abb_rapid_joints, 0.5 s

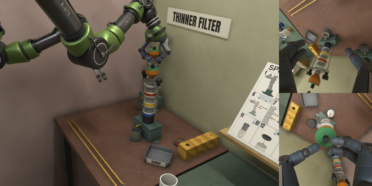R joints -26 33 85 -40 -103 -118, 622 -27 370, -2 0 -100, -65 76 1, 22, tips 0 -21 129, 12 18 130, -12 18 130. L joints -18 -11 126 -22 -91 -95, 444 101 288, 23 -40 -89, 47 84 -26, 90, tips 0 54 146, 12 -53 147, -12 -53 147. Torso joints 827. Base. Camera -16 -846 695, 52 74 -42, 83 -55 5
T_ROB_R: MoveAbsJ [-26.5,32.5,84.6,-39.6,-103.0,-118.2], vmax, fine, tool0;
T_ROB_R: g_MoveTo 21.8;
T_ROB_R: Set_thumb [0.0,-20.6,129.1];
T_ROB_R: Set_index [11.5,18.3,130.3];
T_ROB_R: Set_middle [-11.5,18.3,130.0];
T_ROB_L: MoveAbsJ [-18.2,-10.8,126.1,-21.9,-91.0,-95.2], vmax, fine, tool0;
T_ROB_L: g_MoveTo 90.1;
T_ROB_L: Set_thumb [0.0,54.3,145.8];
T_ROB_L: Set_index [11.5,-52.8,146.7];
T_ROB_L: Set_middle [-11.5,-53.0,146.7];
Set_torso [827.0];
Set_base [0.0,0.0,0.0];

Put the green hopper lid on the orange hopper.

T_ROB_R: MoveAbsJ [-25.7,30.4,91.0,-40.0,-105.8,-121.6], vmax, fine, tool0;
T_ROB_R: g_MoveTo 48.8;
T_ROB_R: Set_thumb [0.0,-33.6,130.4];
T_ROB_R: Set_index [11.5,33.0,131.9];
T_ROB_R: Set_middle [-11.5,33.0,131.6];
T_ROB_L: MoveAbsJ [-18.2,-10.8,126.2,-21.9,-91.0,-95.2], vmax, fine, tool0;
T_ROB_L: g_MoveTo 89.7;
T_ROB_L: Set_thumb [0.0,53.7,145.6];
T_ROB_L: Set_index [11.5,-53.0,147.0];
T_ROB_L: Set_middle [-11.5,-53.0,146.9];
Set_base [-0.1,0.0,0.0];
